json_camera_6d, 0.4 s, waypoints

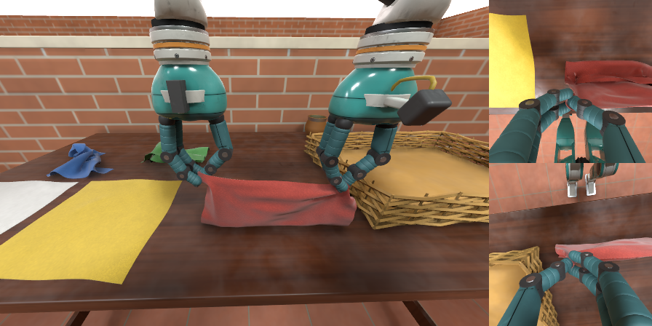R 153 23 251, 0 88 48, -100 -2 4, 0, tips 0 -5 146, 12 5 148, -12 2 147. L -67 17 256, 0 88 48, 100 1 -4, 0, tips 0 5 143, 12 -5 145, -12 -6 145. Base. Head 0 29. Camera 260, 0 -88 -48
{"right": {"position": [0.153, 0.023, 0.251], "rotation": [-0.044, 0.481, -0.875, -0.999, -0.021, 0.039], "gripper": 0.000, "thumb": [0.000, -0.005, 0.146], "index": [0.012, 0.005, 0.148], "middle": [-0.012, 0.002, 0.147]}, "left": {"position": [-0.067, 0.017, 0.256], "rotation": [0.039, -0.481, 0.876, 0.999, 0.015, -0.036], "gripper": 0.000, "thumb": [0.000, 0.005, 0.143], "index": [0.012, -0.005, 0.145], "middle": [-0.012, -0.006, 0.145]}, "base": [0.000, 0.000, 0.000], "head": [0.001, 0.500]}

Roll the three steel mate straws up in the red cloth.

{"right": {"position": [0.153, 0.012, 0.279], "rotation": [-0.044, 0.450, -0.892, -0.999, -0.020, 0.039], "gripper": 0.000, "thumb": [0.000, 0.010, 0.139], "index": [0.012, -0.008, 0.141], "middle": [-0.012, -0.008, 0.141]}, "left": {"position": [-0.066, 0.006, 0.284], "rotation": [0.038, -0.450, 0.892, 0.999, 0.021, -0.031], "gripper": 0.000, "thumb": [0.000, -0.002, 0.140], "index": [0.012, 0.001, 0.143], "middle": [-0.012, 0.001, 0.143]}, "base": [0.000, 0.000, 0.000], "head": [0.001, 0.500]}
